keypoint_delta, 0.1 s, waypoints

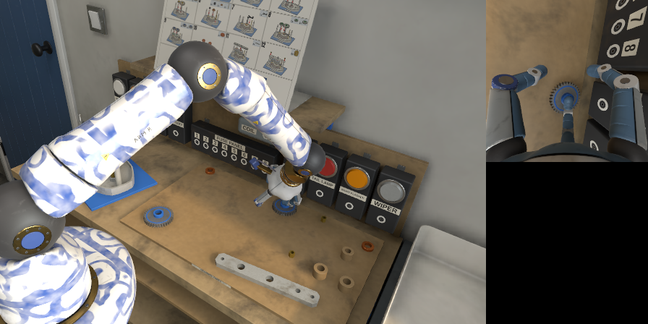R 120 635 813, -19 83 53, 78 -19 59, 69, tips 0 -43 146, 37 22 147, -34 23 146. Base. Camera 685, 4 55 84, 100 -7 0

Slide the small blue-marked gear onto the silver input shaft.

R495501492495501497503499502t500500500i499500499m496498500 B500500500
